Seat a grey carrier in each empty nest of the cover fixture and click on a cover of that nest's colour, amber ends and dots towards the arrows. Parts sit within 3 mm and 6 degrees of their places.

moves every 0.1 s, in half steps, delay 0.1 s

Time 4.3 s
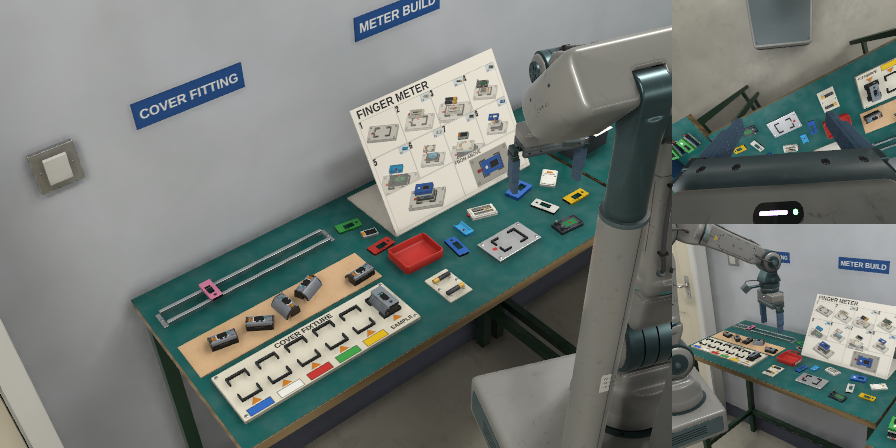C539 R578722547500600499402500478110e595631468

hold
B505500500
B518500499
B535500498
B549500497
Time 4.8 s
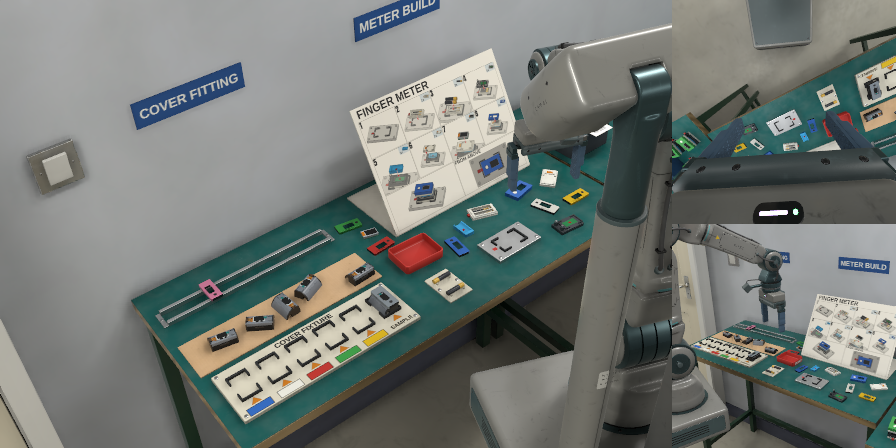C539 R577722550500600500402500478110e595631470

B555500497
B552500496
B542500497
B526500498
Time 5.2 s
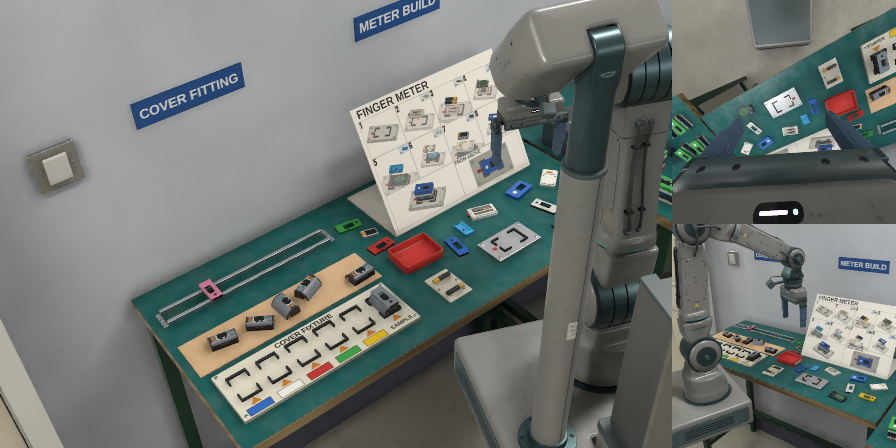C539 R573723572500600499402500479110e590631490

hold
hold
hold
hold
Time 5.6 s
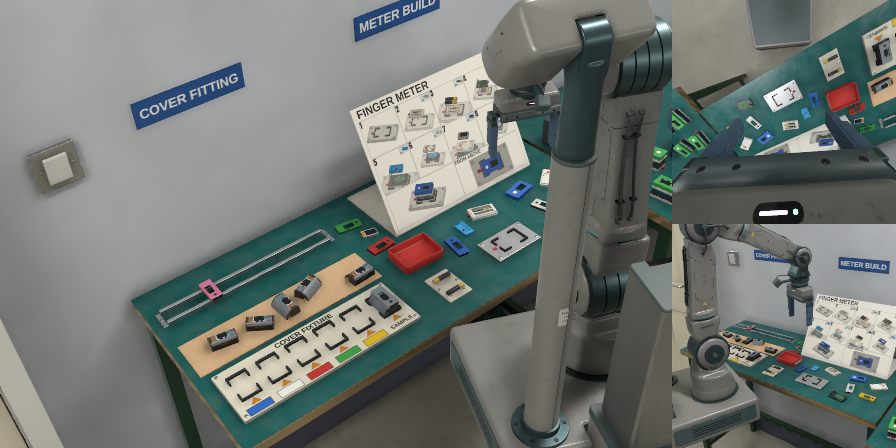C539 R573722575500600499402500479110e589631496

hold
hold
hold
hold
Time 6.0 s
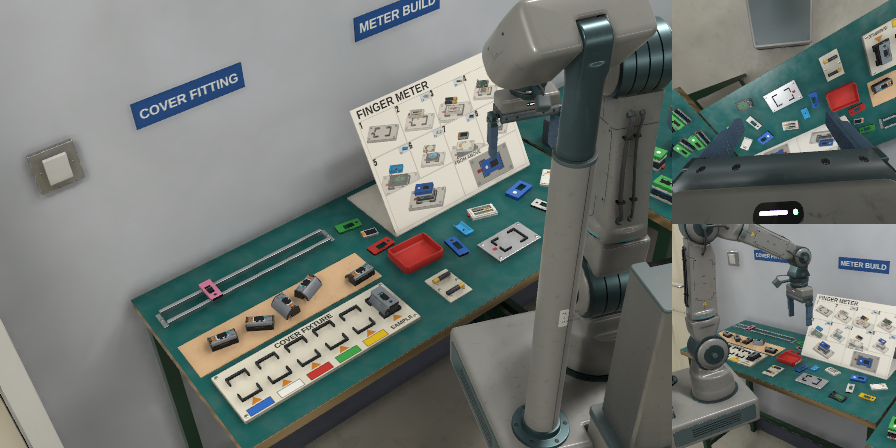C539 R573722575500600499402500479110e589631496

R488506499500500500460
R472514497500502500460
R442528495500510500460
R416538492500518500477
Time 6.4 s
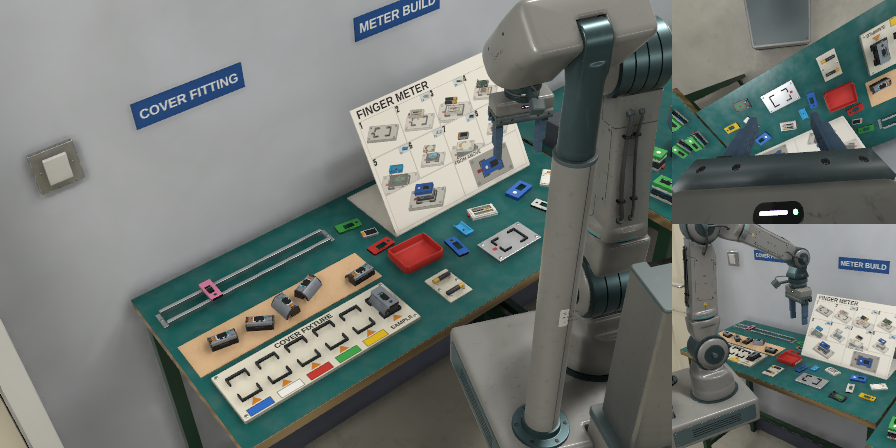C539 R569724575500600499402500480057e589631497

R395548489500530500500
R385554488500538502500
R379558488500544502500
R379558488500546502500
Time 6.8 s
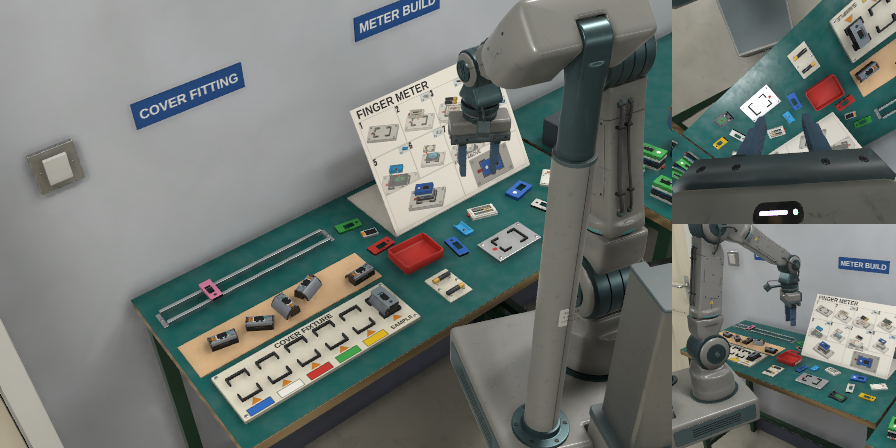C539 R548734573500600499400500501047e584632504

R379556488500546502500
R381556488500546502500
R381556486500546500500
R381558488502546500500
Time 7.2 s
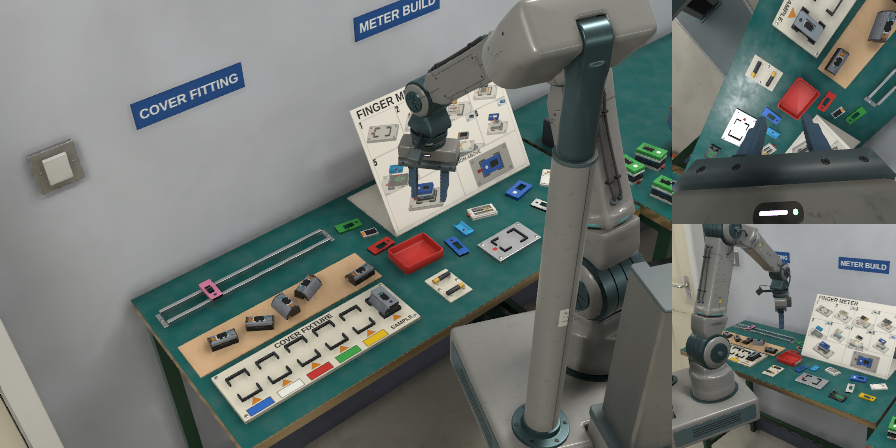C539 R525745570500600499405500532047e574635515

R383564488502546502500
R387570487500546502500
R395578489500544502500
R405584491500540502500
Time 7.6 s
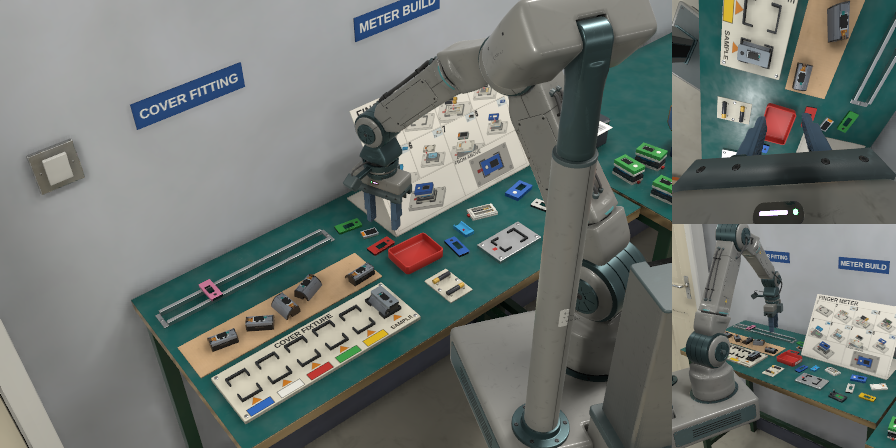C539 R502758568500600499420501560047e558643525

R430582493502528502500
R454574496502516502500
R478556499
R492536500500502500500
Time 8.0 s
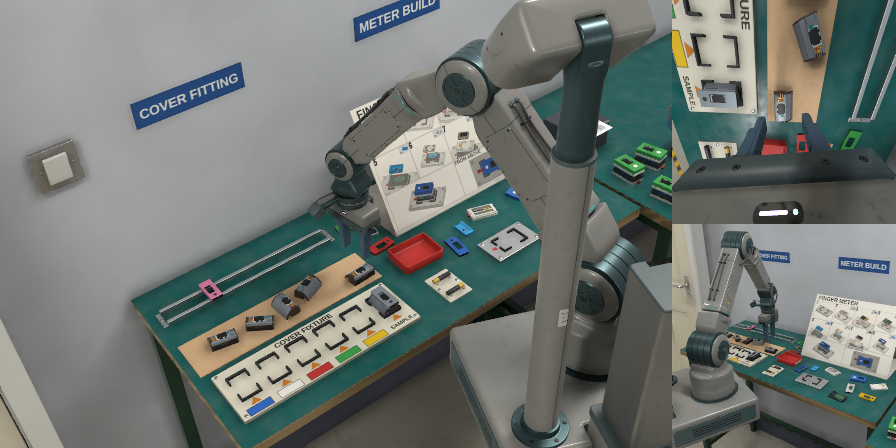C539 R489774566500600500432500573047e542654530

R500516502
hold
hold
hold
hold
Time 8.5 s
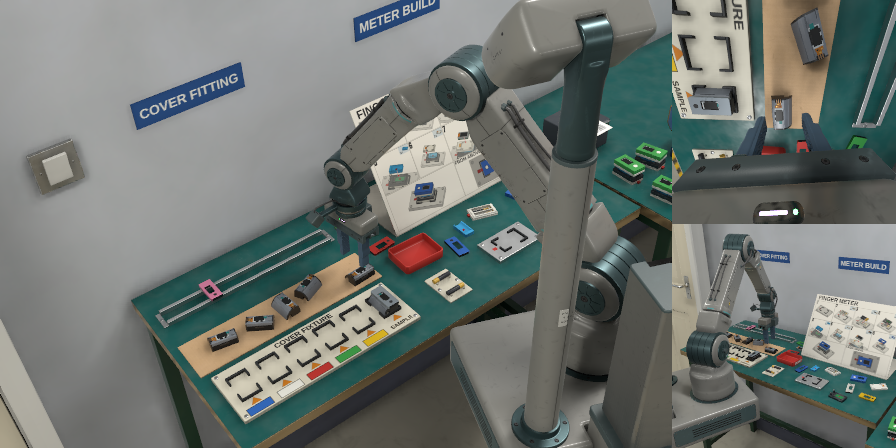C539 R488778566500600500432500573047e539656531

hold
R506516502500504500500
R510534504500508500500
R510554504500510500500
R506560502500510500500
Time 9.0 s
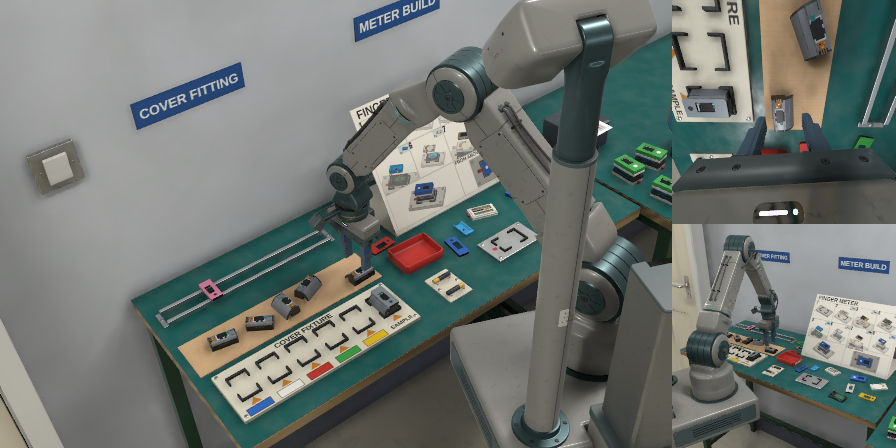C539 R490782567500600500434500575047e538658532

R504552500
R502534500
R502514500
hold
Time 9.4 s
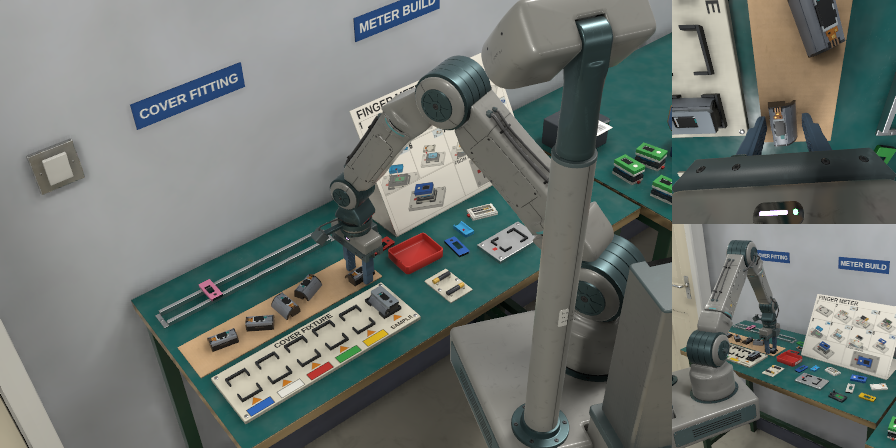C539 R490791567500600500437500578047e534663535

hold
R500500500500500500460
R500500500500500500460
R500500500500500500460
R500500500500500500490
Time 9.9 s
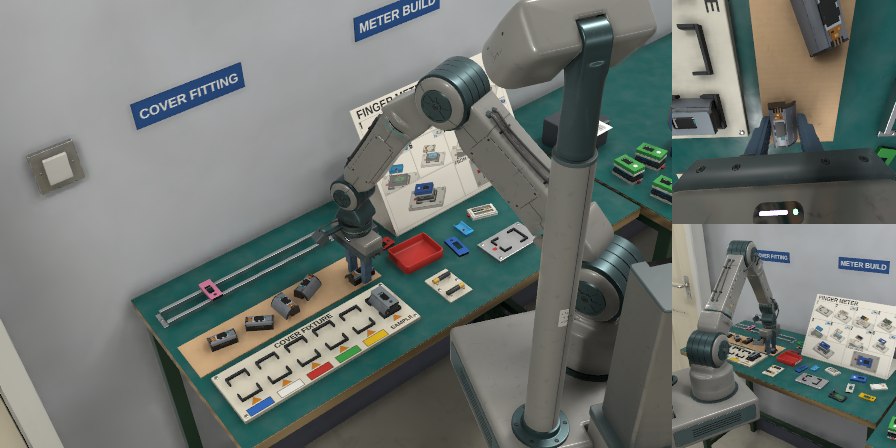C539 R490791567500600500437500578034e534663535

R500500502500500500490
R500500502500500500490
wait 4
R500486498
R500472496500498500500
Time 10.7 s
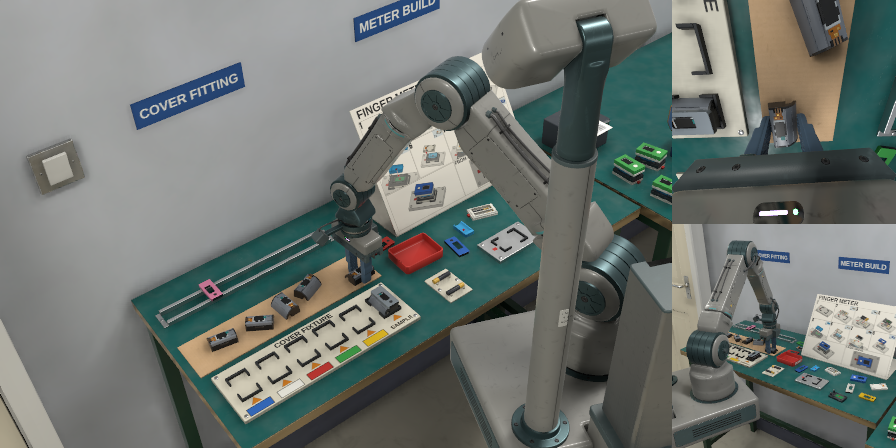C539 R490791567500600500437500578034e534663535

R499450484500488500500
R501440470500472500500
R498446456500448500500
R497466446500428500500
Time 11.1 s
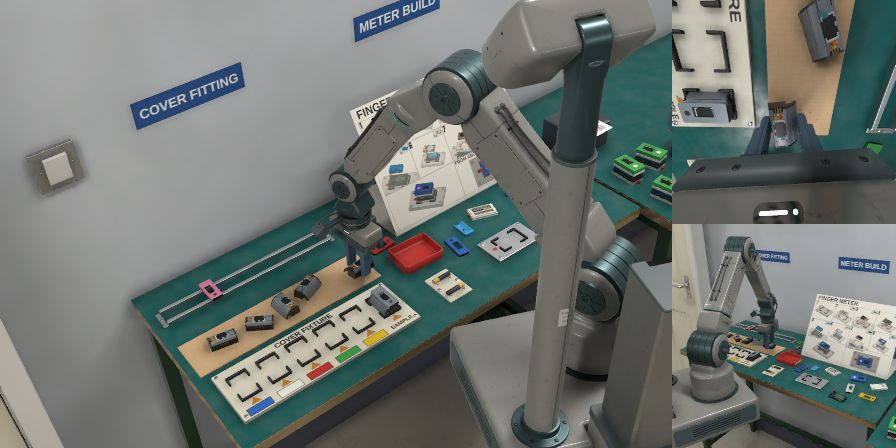C539 R490783564500600500431500572034e538657531

R497484440500416498500
R497492438500414500500
R497496436500414500500
R497500436500414500500
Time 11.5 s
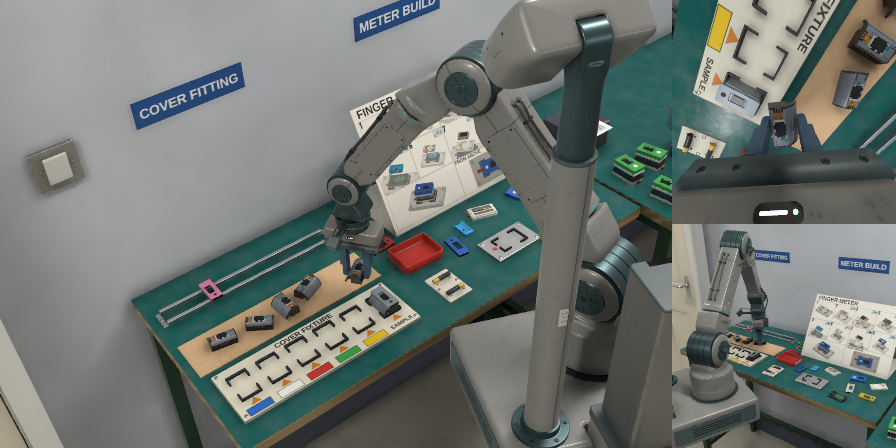C539 R490778553500600500403500526034e542653528

R497504436500414498500e508496504
R497510436500416498500
R499520440498426498500
R497528446498440500500
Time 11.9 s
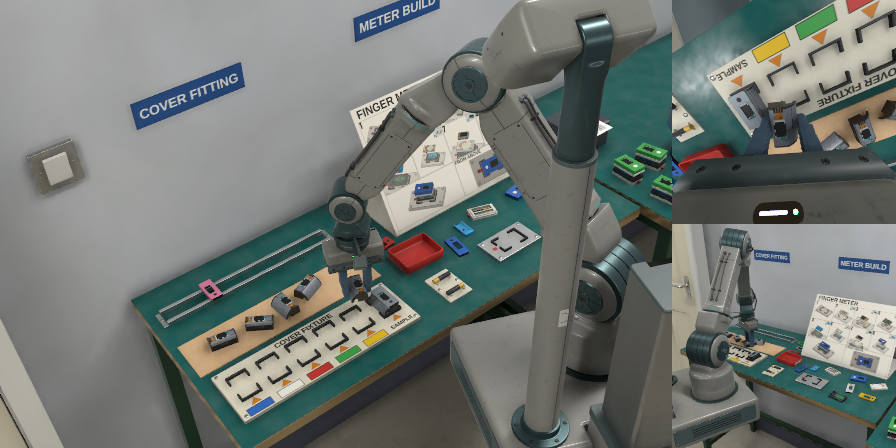C539 R489778540500600500405500467034e544652528

R498532464500464500500
R499528482
R502518494500498500500
R500506500
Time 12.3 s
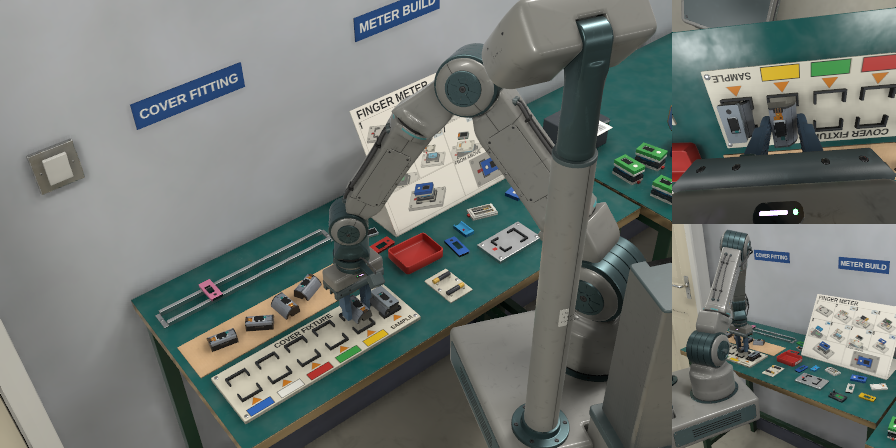C539 R489784532500600500419500442034e540654528

hold
hold
hold
R500506502
R500512502
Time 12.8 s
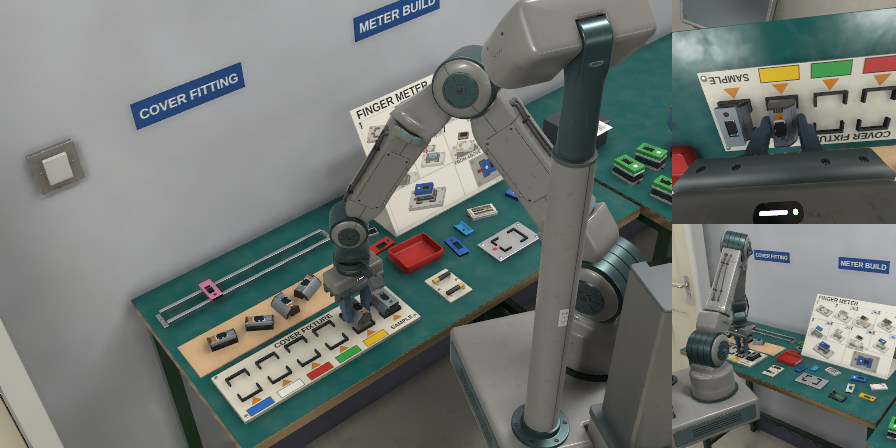C539 R489785532500600500419500442034e540655529

R500516502
R502516500
R502514500
R500512498
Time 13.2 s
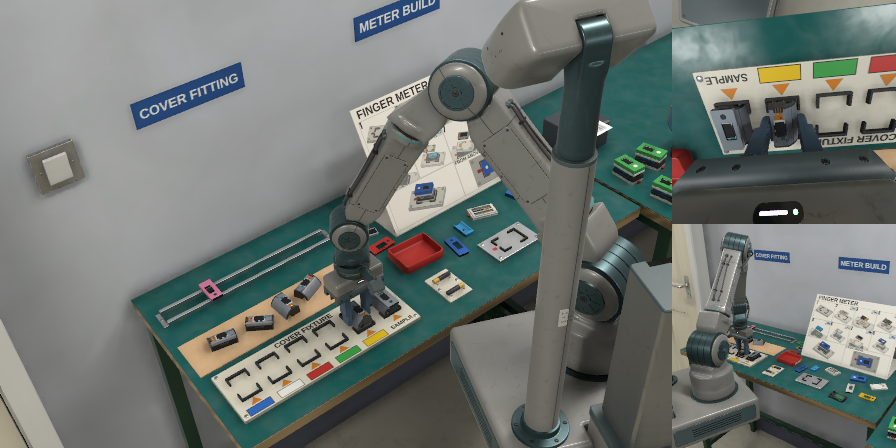C539 R489788533500600500419500442034e538656529

hold
R500502500
hold
hold
R502502500500500500513
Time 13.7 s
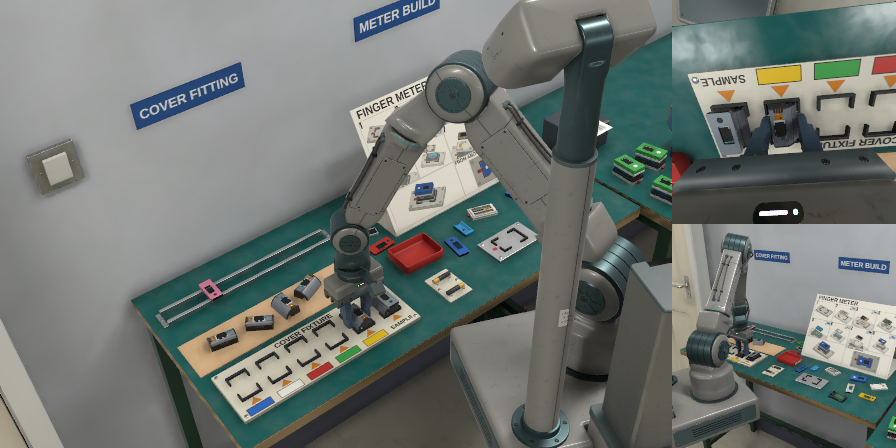C539 R489789533500600500419500442034e537657529

hold
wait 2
R502494500
R502484500
R494466506500494500500
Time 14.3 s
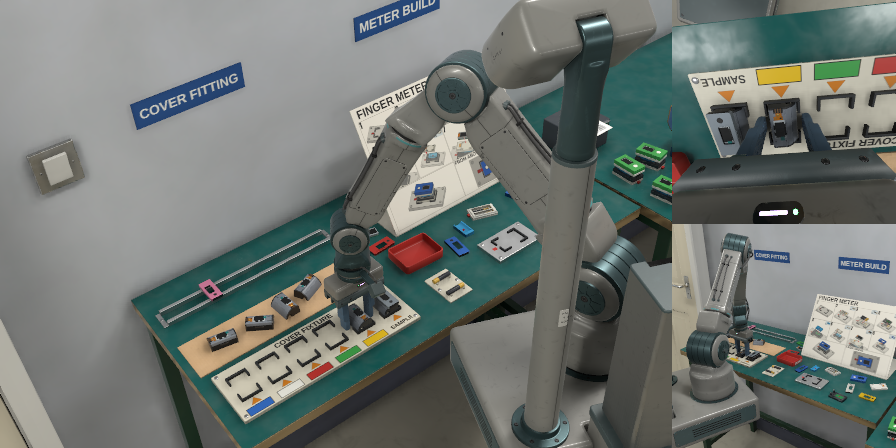C539 R489789532500600500419500442047e537657529

R485448515500480500500
R477448523500460500500
R473462527500438500500
R471478529500424500500
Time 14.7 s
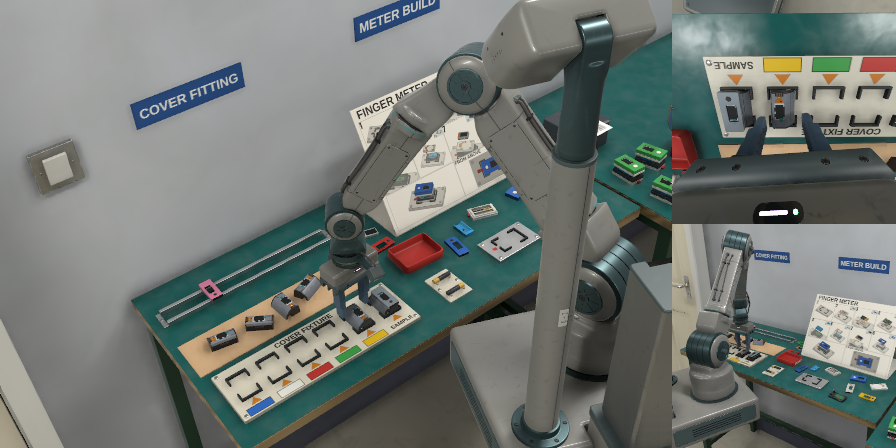C539 R486780535500600500427500432047e542654530

R469488532500418500500
R469494532502416500500
R469498532502416500500
R469498532502416498500
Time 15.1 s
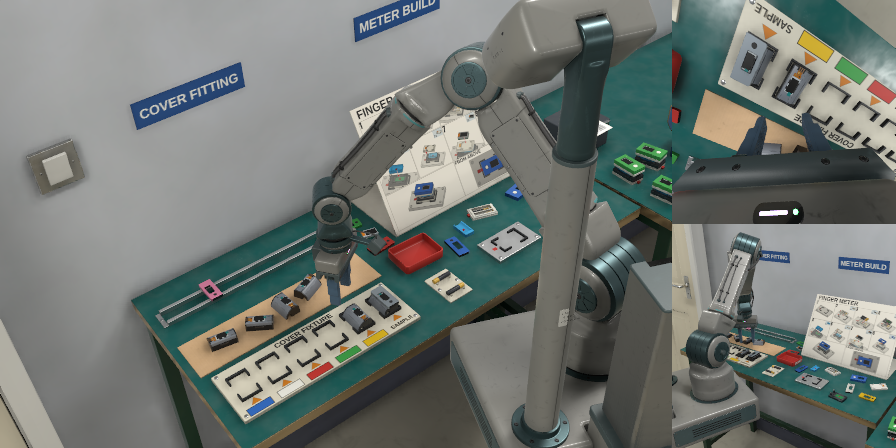C539 R480777541500600500473500404047e544658538

R469500532500416498500e500540548
R469500532500416500500e500542548
R469502532500418500500
R469502532500418500500
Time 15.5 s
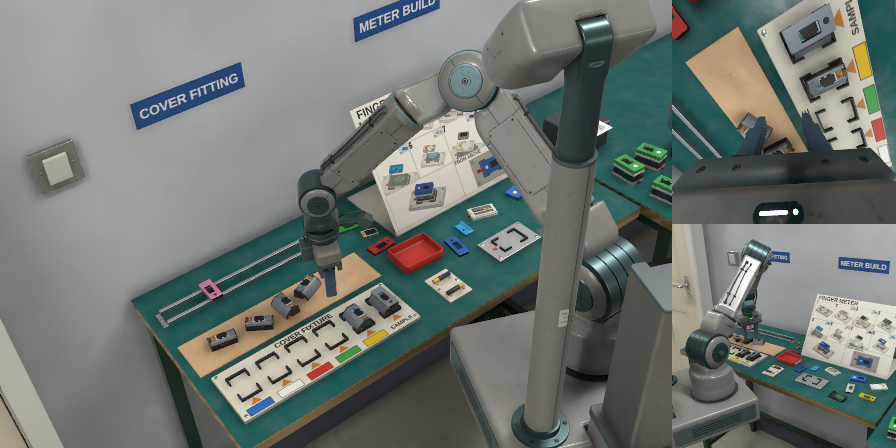C539 R474777547500600500531500405047e544665547

R467504530500416500500
R468508534500422500500
R466516536500430500500
R471522529500450500500
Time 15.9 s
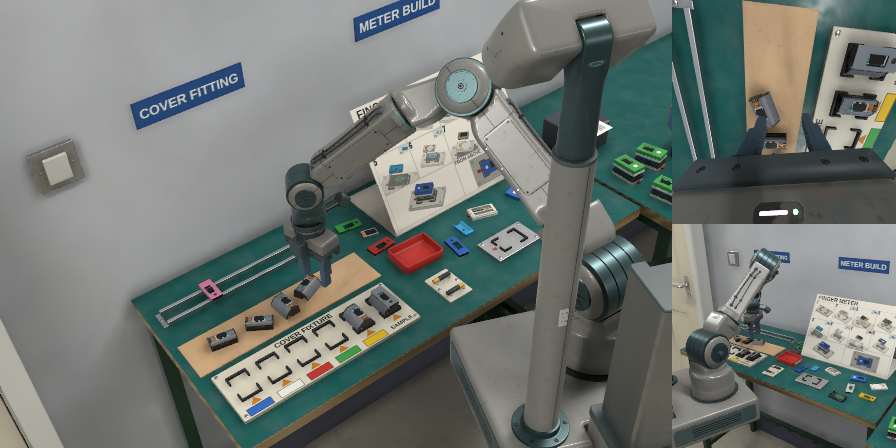C539 R468778553500600500577499436047e543674554

R481524519
R492518506
hold
hold
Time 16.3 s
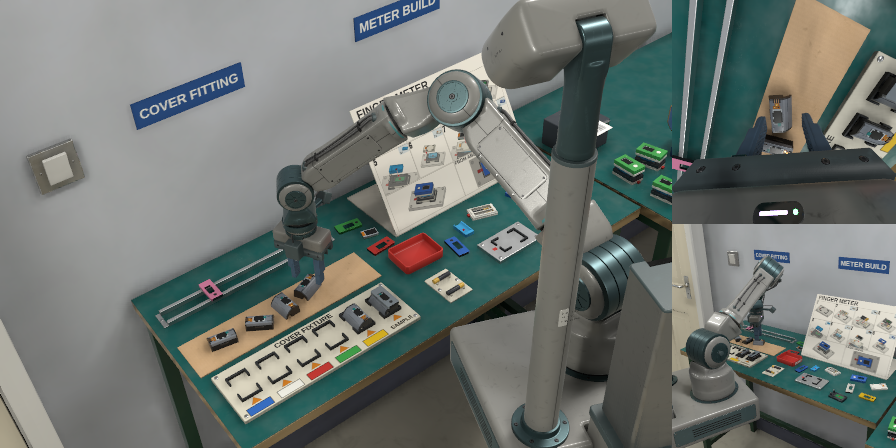C539 R463782558501600499589499454047e540681557

hold
hold
R500500500500498500500
R498506500500502500500
R494514502500506500500
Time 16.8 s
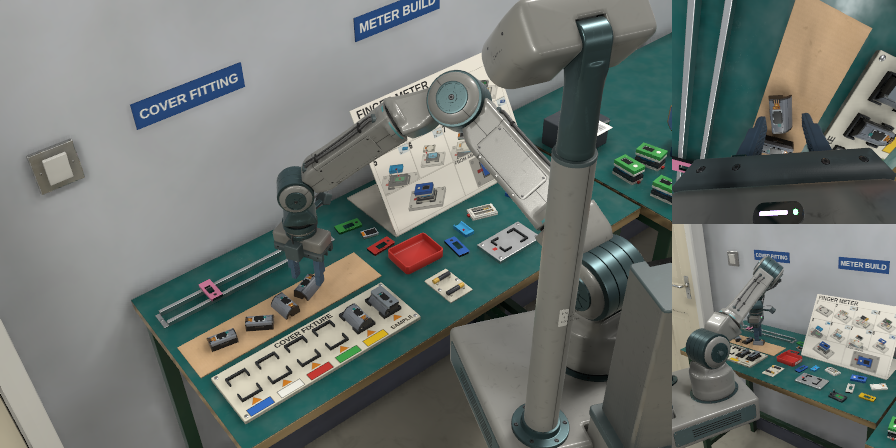C539 R463782558500600500589500455047e540681557

R492524502500508500500
R494532500500506500500
R498534500
R500526500
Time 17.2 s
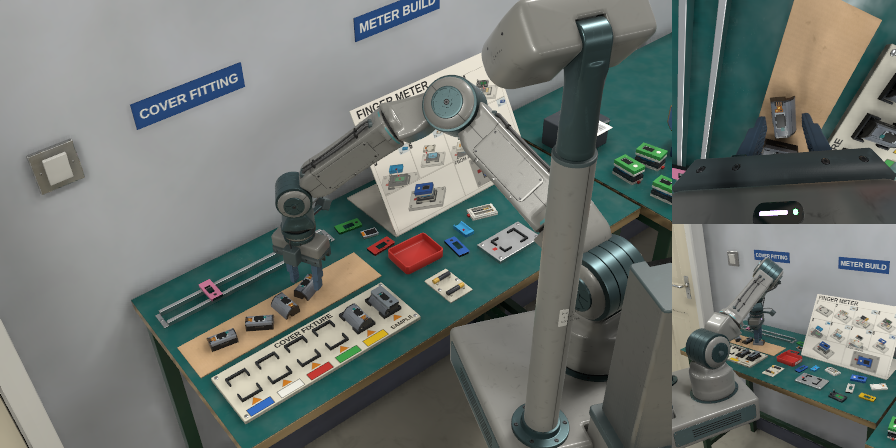C539 R462787558500600500587499451047e538683557

R502514500
hold
R500502500
hold
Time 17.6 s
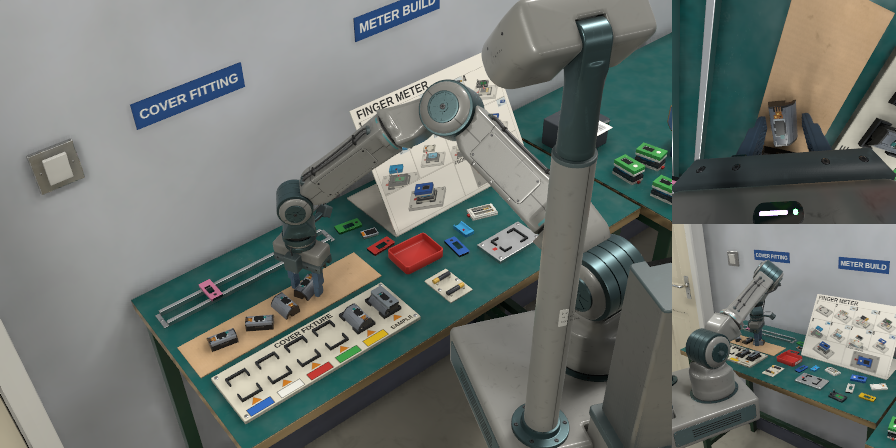C539 R462790558501600500587499451047e537685558

R500500500500500500460
R500498500500500500460
R500498500500500500460
R500500500500500500490
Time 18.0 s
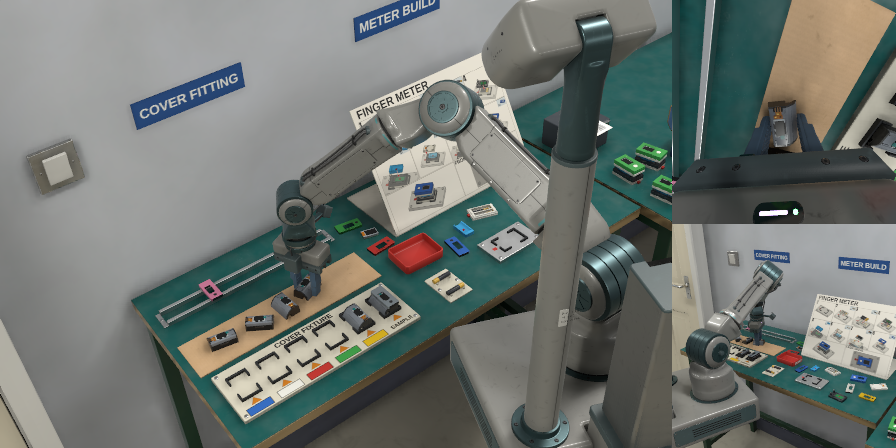C539 R462790558501600500587499450034e536685558

R500500500500500500490
R502500500500500502490
hold
hold
hold
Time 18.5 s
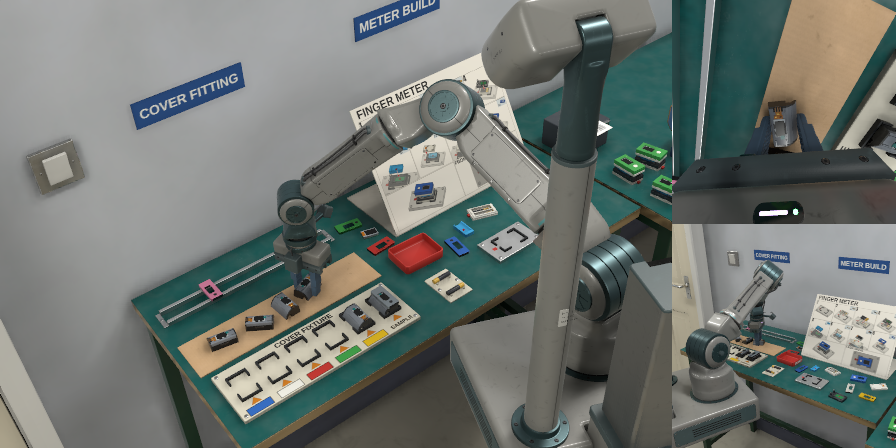C539 R462790558500600500587500451034e537685558

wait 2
R500486500e504498502
R500468496500504500500e508486498
R505448484500518500500e513464487
R513438469500536500500e515446475
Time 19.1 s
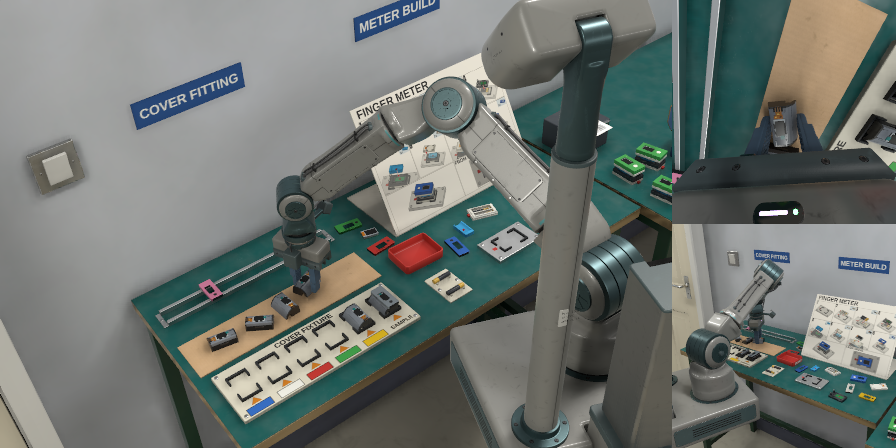C539 R462786557500600500586500449034e538684558

R516448459500560500500e510442465
R518466453500580500500e502446458
R518484451500590500500e496454456
R517492447500592500500e494456452
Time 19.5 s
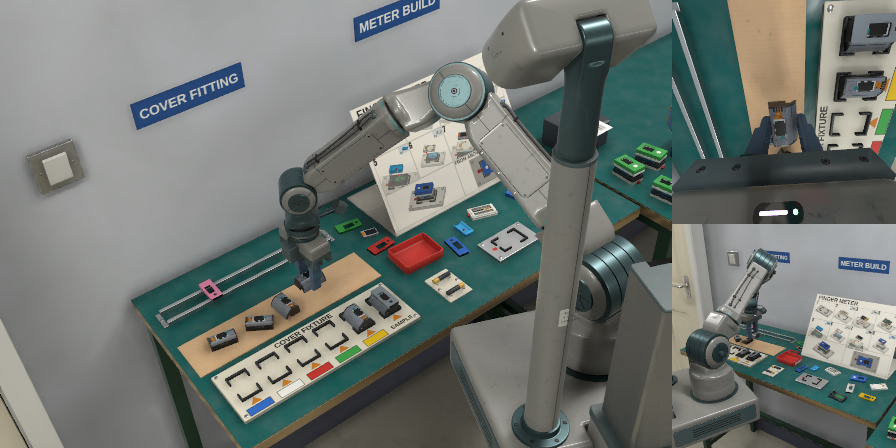C539 R465778549500600500556500417034e540673552

R519496447498592500500
R519498447498592500500
R520500449498592500500
R520502449500592500500
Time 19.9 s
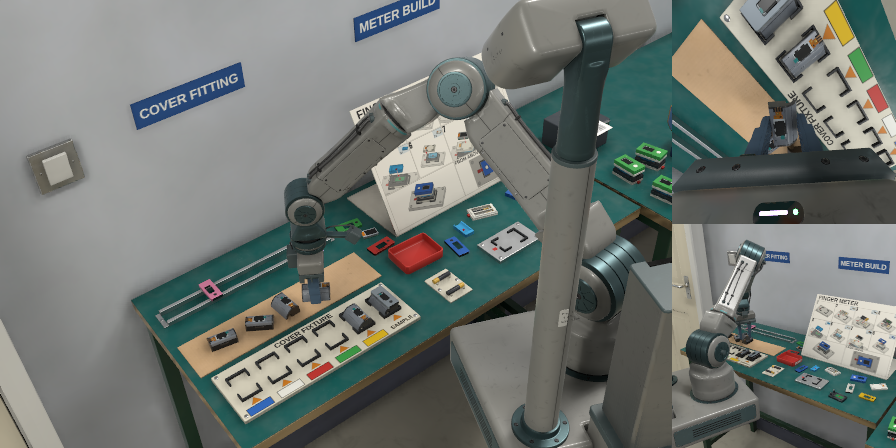C539 R469777539500600500496500400034e538665542

R520504449500594500500
R517508447500592500500
R518518449500584500500
R518530453500572502500
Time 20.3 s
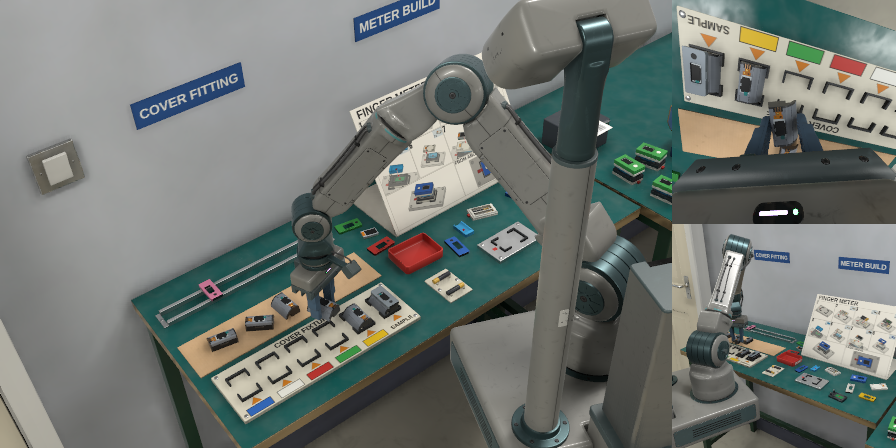C539 R473778529500600500437500422034e536658530

R512534467500544502500
R507530484500518500500
R502518496498504500500
hold
